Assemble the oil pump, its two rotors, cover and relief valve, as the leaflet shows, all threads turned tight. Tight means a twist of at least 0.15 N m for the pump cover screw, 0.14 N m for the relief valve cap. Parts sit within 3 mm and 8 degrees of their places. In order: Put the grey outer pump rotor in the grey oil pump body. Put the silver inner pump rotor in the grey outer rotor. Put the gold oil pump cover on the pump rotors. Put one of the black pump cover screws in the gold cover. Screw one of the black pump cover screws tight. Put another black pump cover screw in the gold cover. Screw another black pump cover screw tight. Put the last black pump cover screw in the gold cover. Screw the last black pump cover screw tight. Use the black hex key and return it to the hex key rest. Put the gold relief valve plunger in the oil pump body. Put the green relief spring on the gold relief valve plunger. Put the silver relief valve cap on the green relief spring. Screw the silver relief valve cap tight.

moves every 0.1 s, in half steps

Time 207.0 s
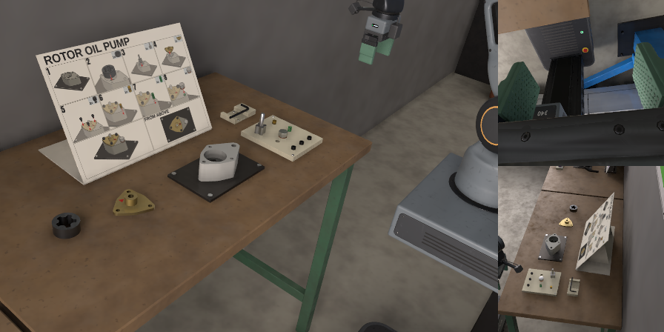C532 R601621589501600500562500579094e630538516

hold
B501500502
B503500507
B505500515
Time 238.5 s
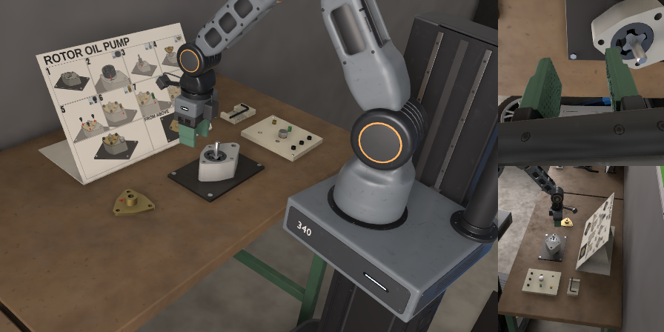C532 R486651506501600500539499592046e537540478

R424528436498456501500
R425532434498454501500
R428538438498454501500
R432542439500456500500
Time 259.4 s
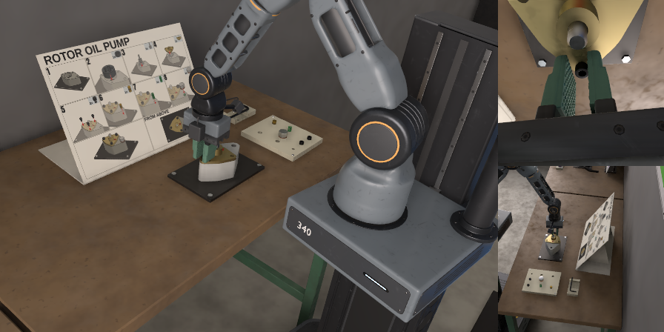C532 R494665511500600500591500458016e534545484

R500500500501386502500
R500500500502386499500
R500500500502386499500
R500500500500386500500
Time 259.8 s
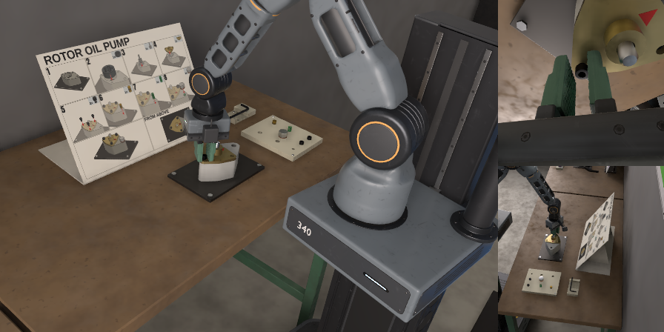C532 R494665511500600500596500530016e534545484

R502500499500386500500
R500500500502386499500
R500500500502386499500
R500500500500386500500
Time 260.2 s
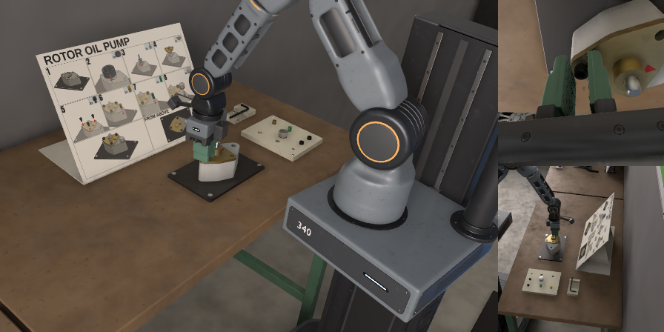C532 R494665511500600500532500595016e534545484

R500500500500386500500
R500500500502386499500
R500500500502386499500
R500500500500386500500
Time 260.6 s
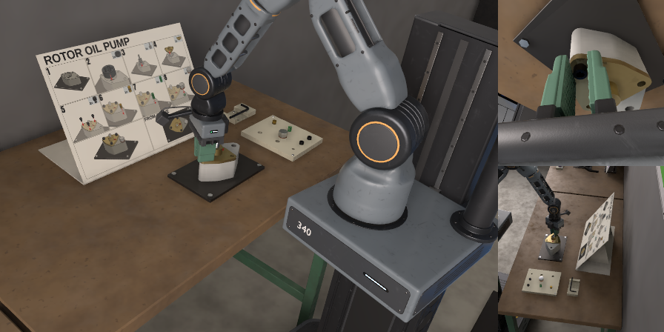C532 R494665511500600500451500587016e534545484

R500500500500386500500
R500500500501386502500
R500500500501386502500
R500498500500386500500
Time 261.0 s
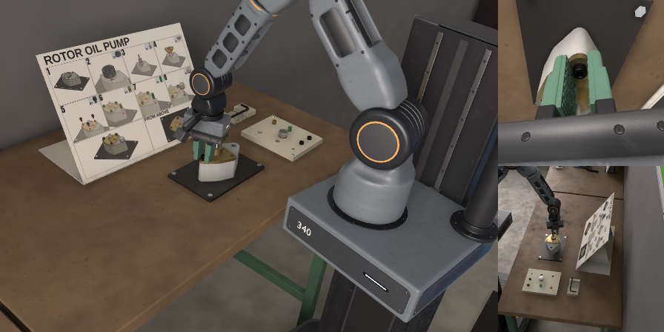C532 R494665511499600500405499532016e534545484

R500500500502386499500
R500500500502386499500
R502500499500386500500
R500500500500410500484
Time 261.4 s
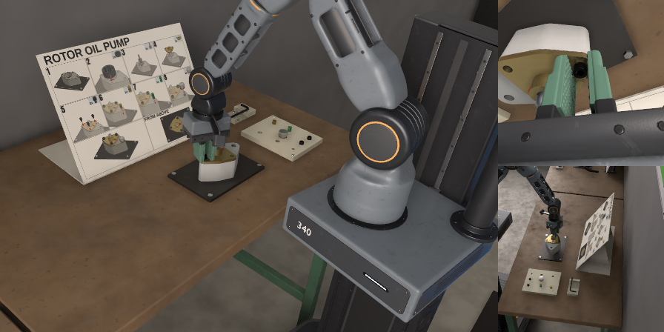C532 R494665511500600500418500442016e534545484

R500500500500456500500
R500500500500514500500
R500500500500570500500
R500500500500602500500
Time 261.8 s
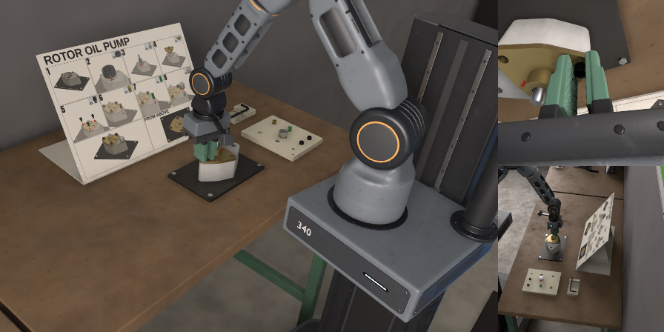C532 R494665511500600500417500445012e534545484

R500500500500614500500
R499500498500614500500
R499500498498614501500
R499500498498614501500
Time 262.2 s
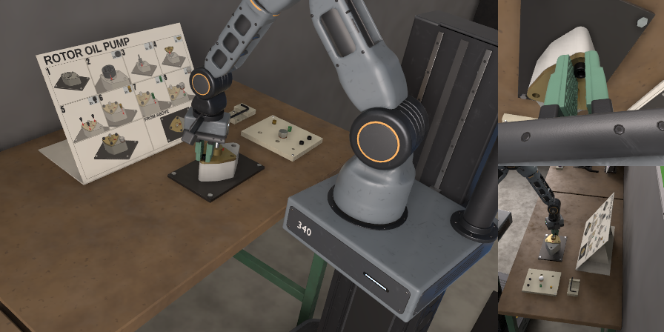C532 R495665511500600500403500524012e534545484

R497500500500614500500
R497500500500614500500
R497500500498614501500
R497500500498614501500
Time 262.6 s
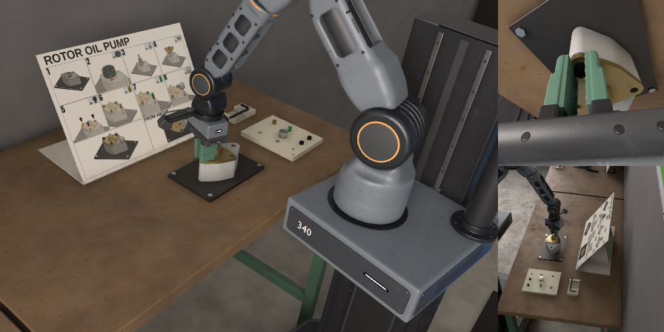C532 R495665511500600500453500588012e534545484

R497500500498614501500
R497500500500614500500
R497500500500614500500
R496500501498614501500
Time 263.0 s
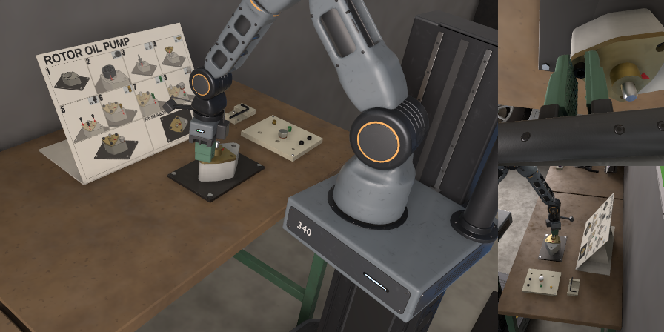C532 R495665511501600500534500594012e534545484

R497500503500614503500
R497500503501614502500
R497500503500614500500
R497500503498614501500
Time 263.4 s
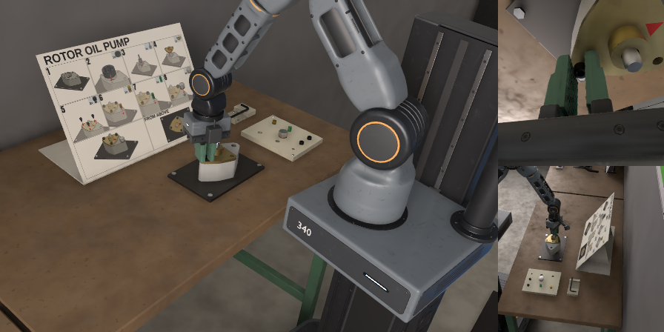C532 R495665511501600500593500538012e534545484

R497500503500616503500
R498500501501614502500
R498500501500614500500
R498500501500614500500
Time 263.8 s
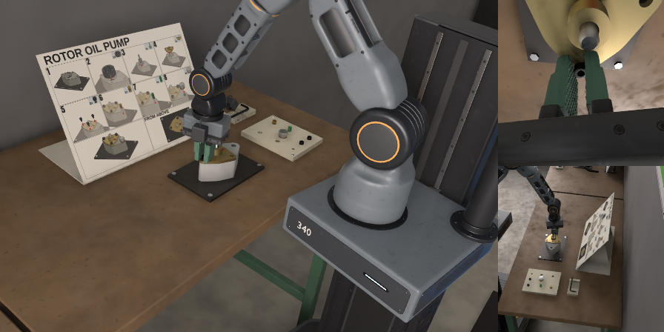C532 R494665511500600500594500465012e534545484

R498500501500614500500
R500500503500612500500
R500500503500614500500
R500500503500614500500
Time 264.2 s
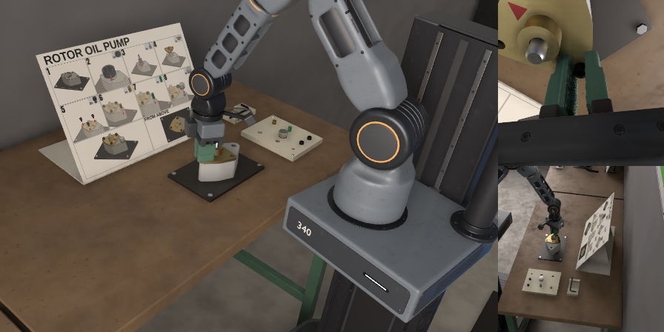C532 R494665511500600500528500404012e534545485

R500500500500614500500
R500500500500588500500
R500500500500544500500
hold
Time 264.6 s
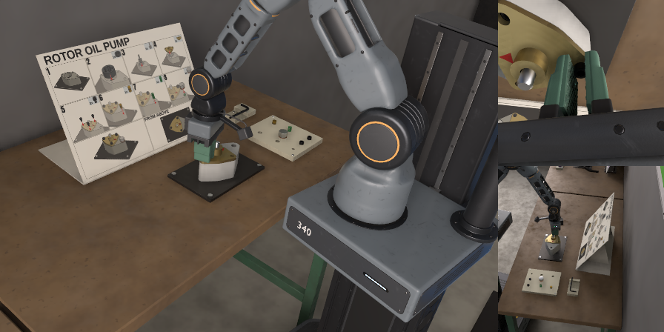C532 R494665511500600500467500406012e534545484

hold
R500500500501500502510
R500500500501500502504
R500500500500500500500
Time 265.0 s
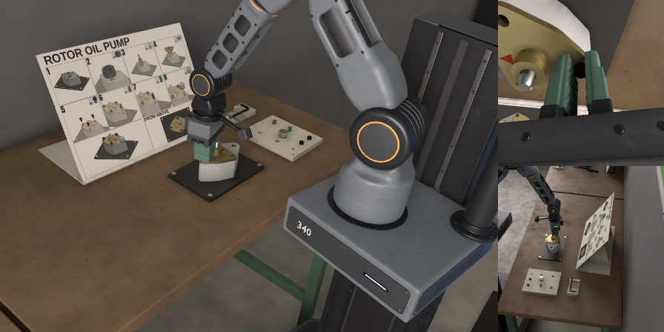C532 R494665511500600500466500406012e534545484

hold
hold
hold
hold
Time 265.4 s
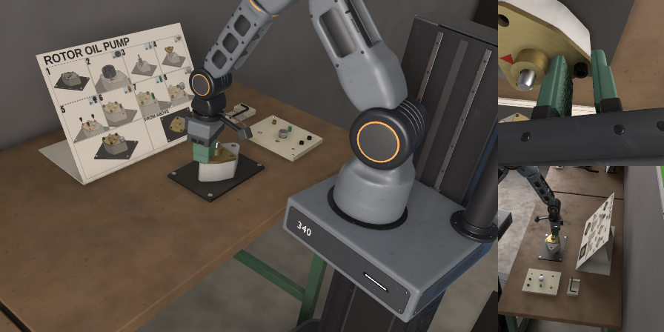C532 R494665511500600500466500406022e534545484

hold
hold
hold
R500500500500492500500
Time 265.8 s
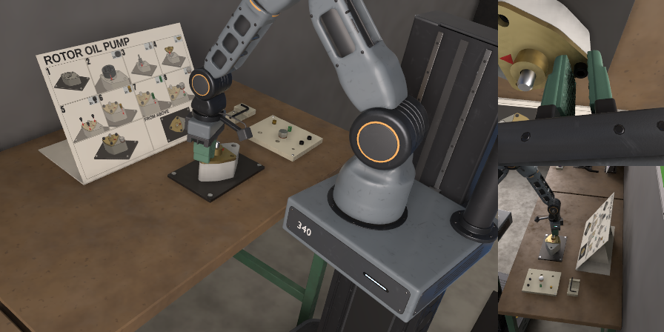C532 R494665511500600500466500406016e534545484

R500500500500454500500
R500500500500412500500
R500500500500390500500
R500500500500386500500
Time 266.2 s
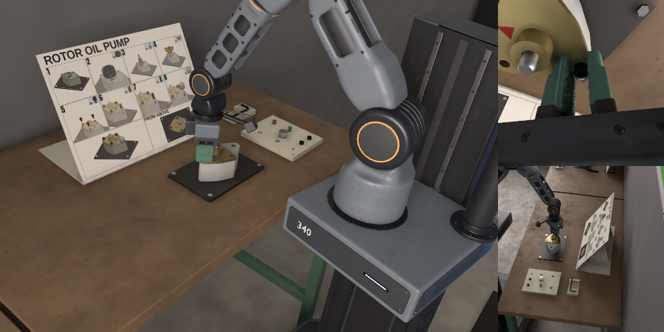C532 R494665511500600500509500400016e534545484

R500498500502386499500
R500498500502386499500
R500500500500386500500
R500500500500386500500
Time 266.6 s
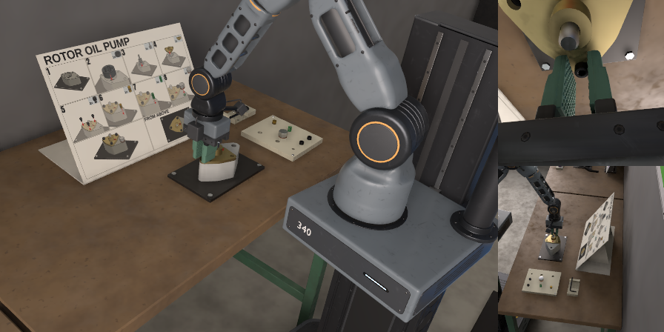C532 R494665511500600500580500440016e534545484

R500500500500386500500
R500500500500386500500
R500500500500386500500
R500500500500386500500
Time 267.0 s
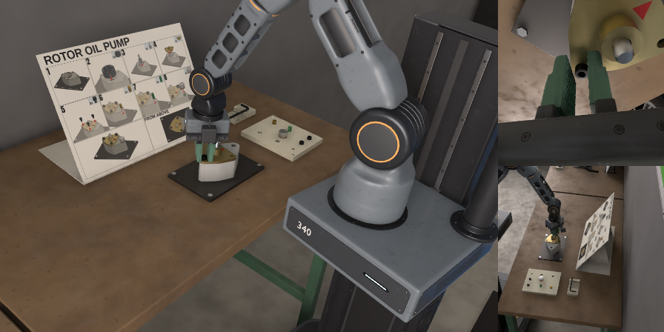C532 R494665511500600500598500519016e534545485

R500500500502386499500
R500500500503386500500
R500500500500386500500
R500500500500386500500
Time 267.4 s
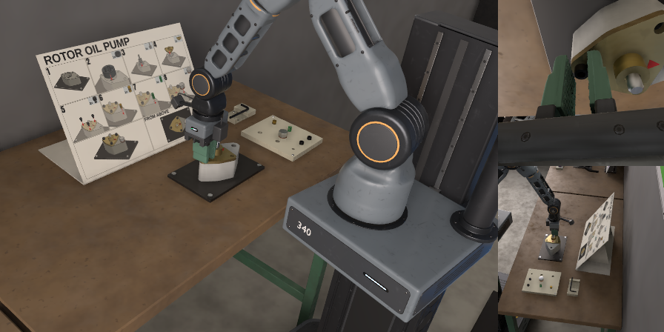C532 R494665511500600500542500591016e534545484

R500500500500386500500
R500500500502386499500
R500500500502386499500
R500500500500386500500
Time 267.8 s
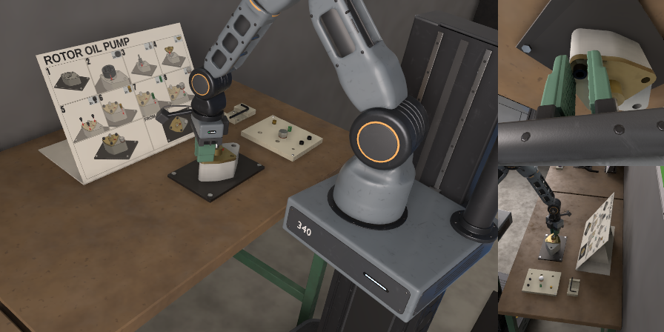C532 R494665511500600500471500596016e534545484

R500500500500386500500
R500500500501386502500
R500500500501386502500
R500500500502388499500
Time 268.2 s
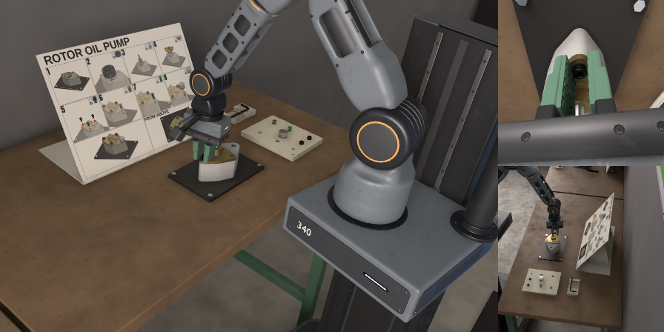C532 R494665511499600500405499532016e534545485

R500500500502386499500
R500500500500386500500
R502500499500386500500
R500498500500394500484
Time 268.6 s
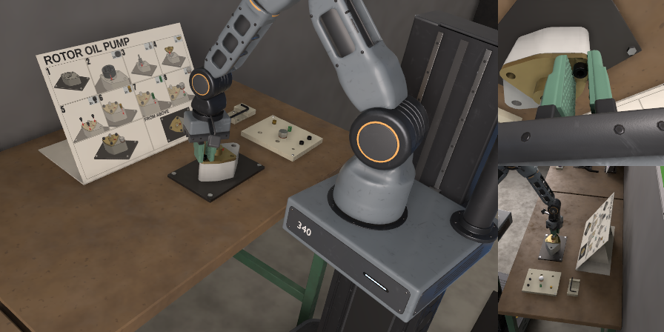C532 R494665511500600500408500461016e534545485

R500500500500432500500
R500500500500482500500
R500500500500542500500
R500500500500588500500
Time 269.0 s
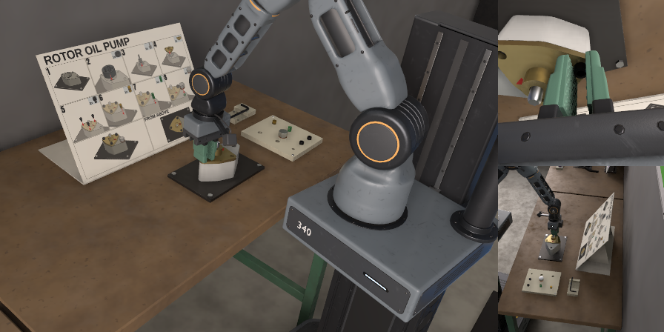C532 R494665511500600500427500431013e534545485

R500500500500612500500
R500500500500616500500
R499500498500614500500
R499500498500614500500
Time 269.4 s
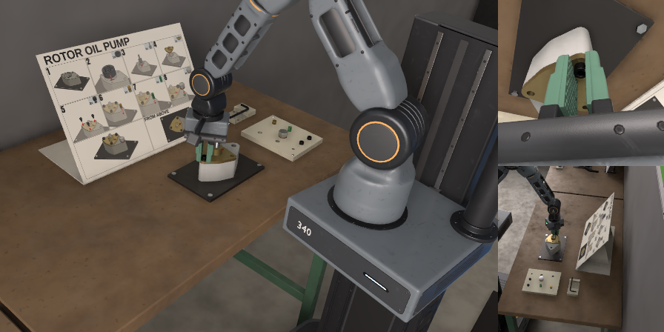C532 R495665511500600500401500514012e534545485

R499500498498614501500
R497500500498614501500
R497500500498614501500
R497500500500614500500
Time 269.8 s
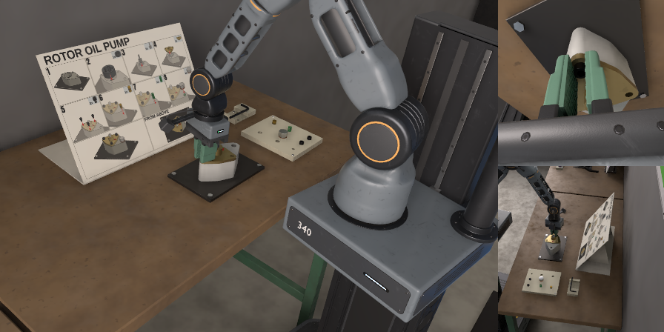C532 R495665511500600500444500583012e534545485

R497500500500614500500
R497500500498614501500
R497500500498614501500
R496500501498614501500
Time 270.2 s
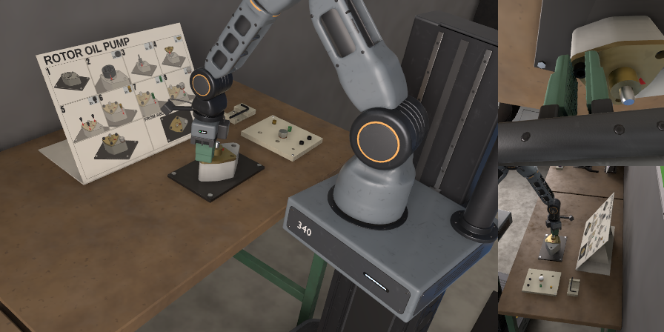C532 R495665511500600500525500597012e534545484

R496500501500614500500
R497500503500614500500
R497500503500612503500
R497500503500614503500
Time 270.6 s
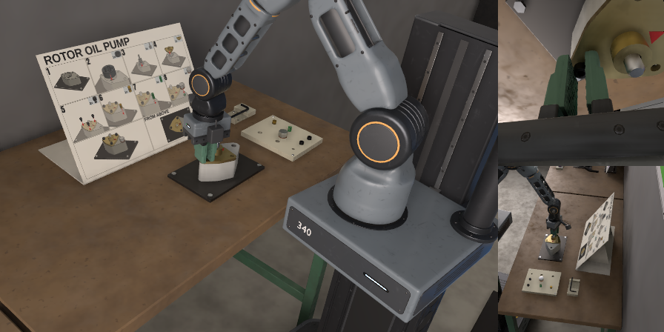C532 R495665511501600500583499556012e534545484

R497500503500614500500
R498500501500614500500
R498500501501614502500
R498500501500614503500
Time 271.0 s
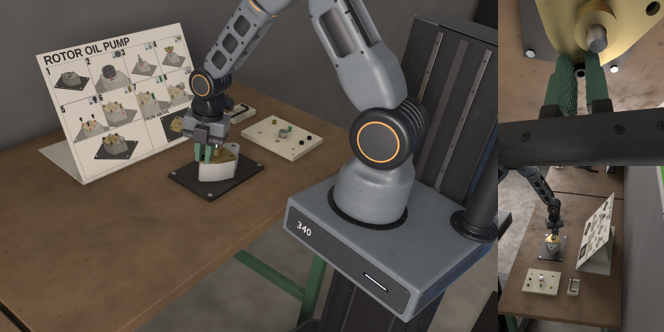C532 R494665511500600500594500466012e534545484

R498500501498614501500
R498500501500614500500
R498500501500614500500
R498500501500614500500
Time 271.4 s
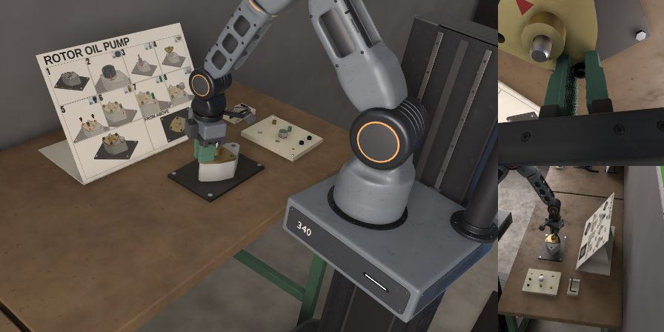C532 R494665511500600500537500407012e534545485

R498500501500614500500
R500500500500606500500
R500500500500568500500
R500500500500526500500
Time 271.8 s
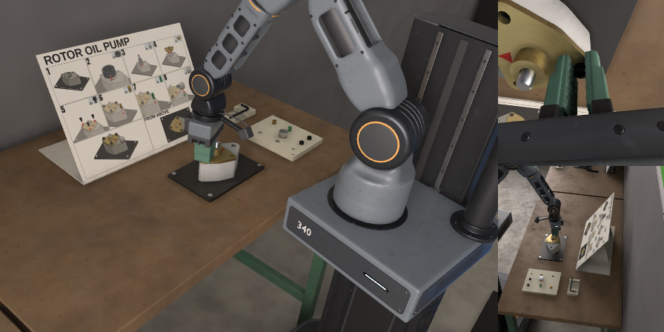C532 R494665511500600500469500405012e534545485

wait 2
R500500500500500500510
R500500500500500500504
R500500500500492500500
R500500500500454500500
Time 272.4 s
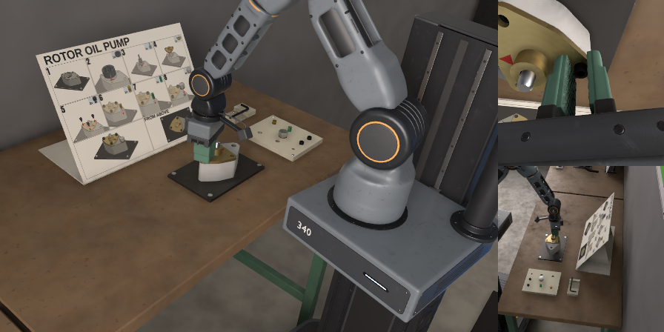C532 R494665511500600500469500405020e534545485

R500500500500412500500
R500500500500390500500
R500500500500386500500
R500500500501386502500
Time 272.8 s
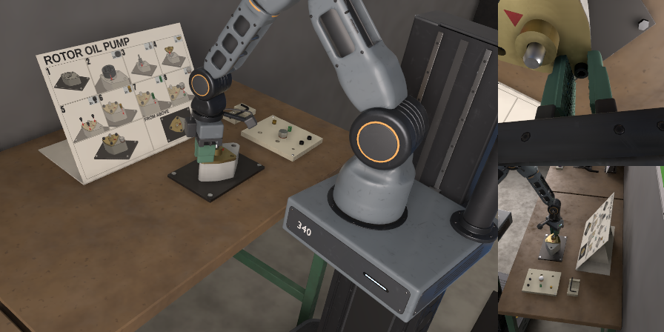C532 R494665511500600500540500408016e534545485

R500500500501386502500
R500498500502386499500
R500498500502386499500
R500500500500388500500
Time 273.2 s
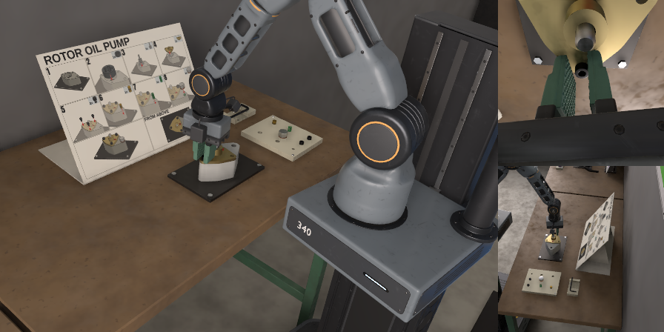C532 R494665511500600501591500459016e534545484

R500500500500388500500
R500500500500386500500
R500500500502386499500
R500500500502386499500
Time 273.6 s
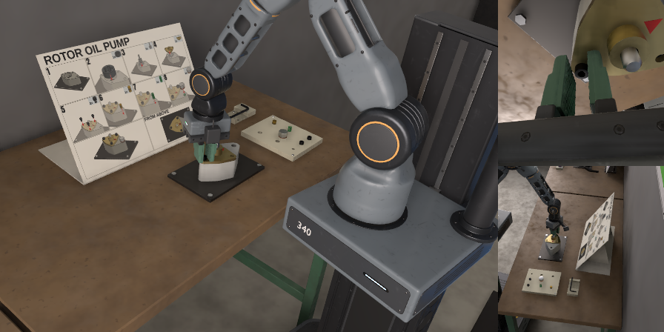C532 R494665511500600500587500549016e534545485

R500500500500386500500
R500500500500386500500
R500500500502388499500
R500500500502386499500
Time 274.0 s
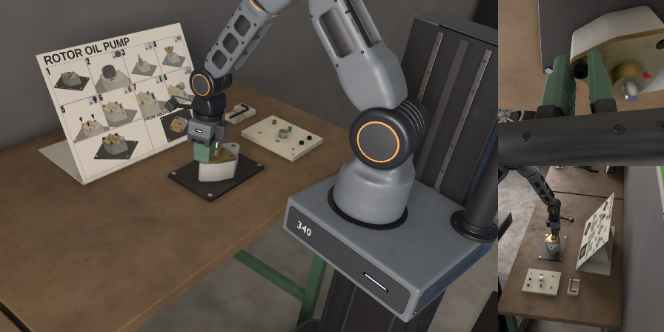C532 R494665511500600500522500598016e534545485

R500500500500386500500
R500500500500386500500
R500500500500388500500
R500500500502386499500
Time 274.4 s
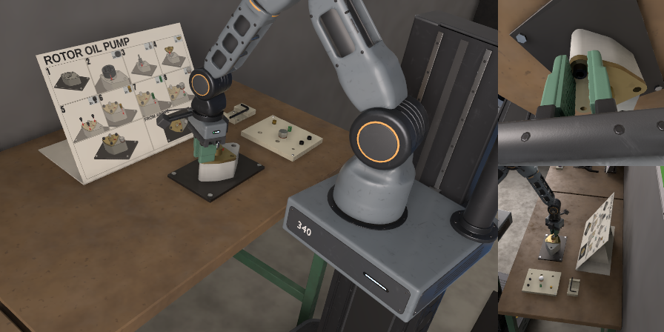C532 R494665511500600500442500582016e534545485

R500500500503386500500
R500500500501386502500
R500500500500386500500
R500500500500386500500
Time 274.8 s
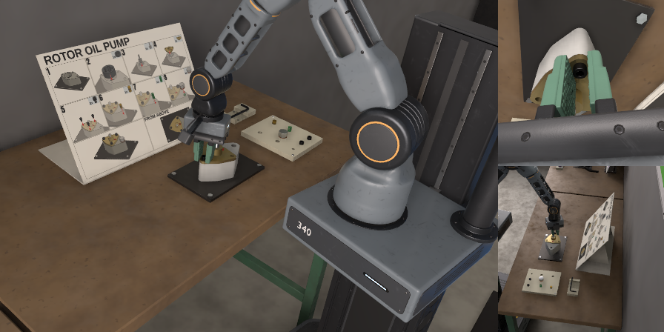C532 R494665511500600500401500512016e534545485

R500500500502386499500
R500500500502388499500
R500500500500394500484
R500500500500432500500
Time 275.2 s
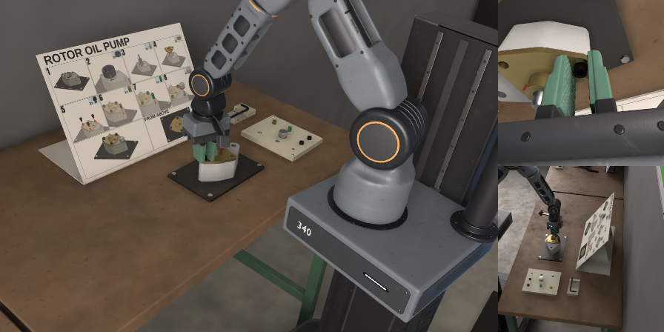C532 R494665511500600500424500435016e534545485

R502500499500482500500
R502498499500544500500
R502498499500590500500
R500500500498610501500
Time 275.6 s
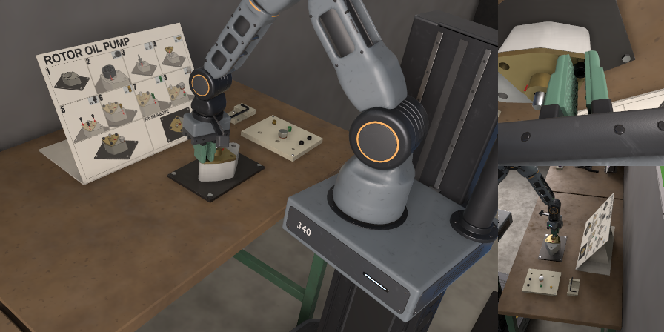C532 R494665512500600500417500444012e534545485

R499500498498614501500
R499500498498616501500
R499500498500614500500
R499500498500614500500
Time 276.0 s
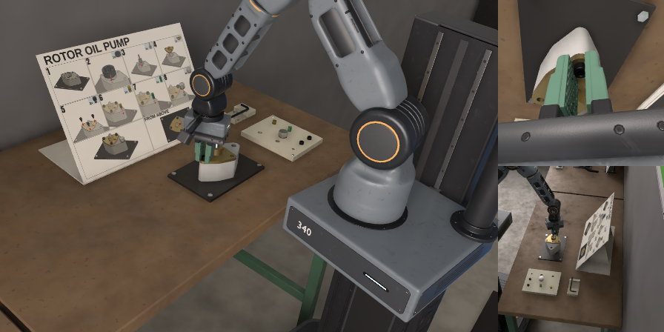C532 R495665512500600500406500534012e534545485

R499500498498614501500
R497500500498614501500
R497500500498616501500
R497500500498614501500
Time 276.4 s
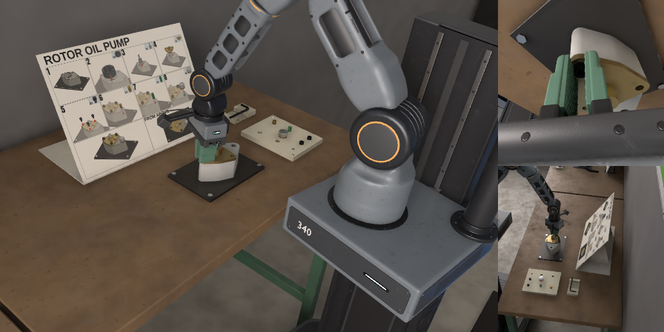C532 R495665511500600500453500588012e534545485

R497500500498614501500
R496500501498614501500
R496498501500614500500
R496498501500616500500
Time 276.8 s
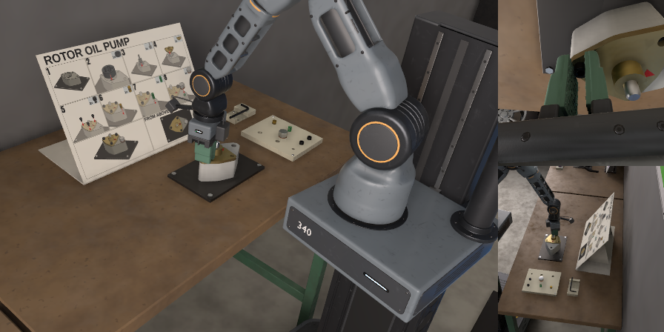C532 R495665511501600500544500590012e534545485

R496500501501614502500
R497500503500612503500
R497500503500614503500
R497500503500616500500
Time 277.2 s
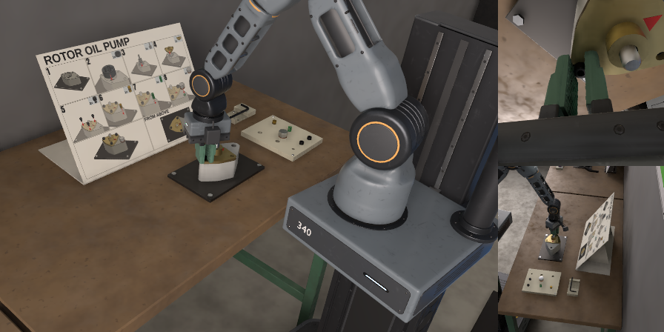C532 R495666511500600500596500528012e534545485

R497500503500614500500
R498500504501614502500
R500500503501614502500
R498500501498614501500
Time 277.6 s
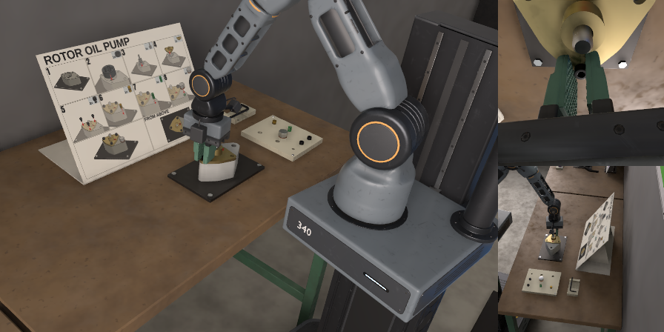C532 R495666511500600500585500447013e534545485

R497500500498616501500
R498500501500614500500
R498500501500608500500
R498500501501568502500
